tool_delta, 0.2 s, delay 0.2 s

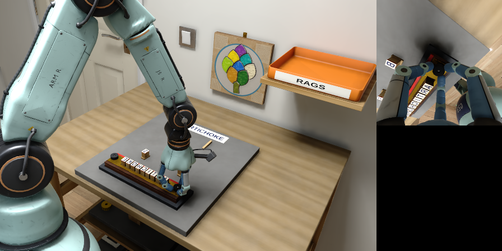R -7 672 742, 0 100 0, -53 0 -85, 24, tips 0 -21 146, 15 12 145, -14 13 145. Base. Camera 739, 2 53 85, 100 -4 0

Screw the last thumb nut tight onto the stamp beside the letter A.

R500500496500500500510t500496500i506502501m492501501 B500500500
